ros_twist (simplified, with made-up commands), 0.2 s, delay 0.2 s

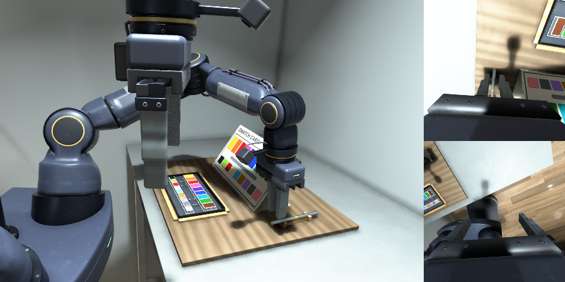R 340 -201 288, 0 0 -100, 0 -100 0, 110. L 544 79 58, 6 3 -100, -38 92 0, 21. Base. Camera 385 -518 406, 2 95 -31, 100 -1 4

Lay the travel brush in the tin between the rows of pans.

right_twist: {linear: {x: 0.000, y: 0.000, z: 0.000}, angular: {x: 0.00, y: 0.00, z: 0.00}}
right_gripper: {position: 0.110}
left_twist: {linear: {x: 0.000, y: -0.003, z: -0.004}, angular: {x: 0.00, y: 0.00, z: 0.00}}
left_gripper: {position: 0.021}
cmd_vel: {linear: {x: 0.000, y: 0.000}, angular: {z: 0.00}}
